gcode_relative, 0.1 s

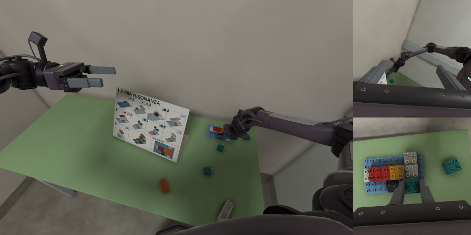R 521 -452 48, 34 -20 -92, -51 -86 0, 30. L 536 69 517, -21 -98 -7, -94 18 30, 110. Base. Head -16 48. Camera 131 -22 751, 64 -18 -75, -28 -96 0

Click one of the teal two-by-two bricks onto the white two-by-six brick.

T1 G91 G1 X0.0 Y0.0 Z0.0 A0.0 B0.0 C0.0 S40.4
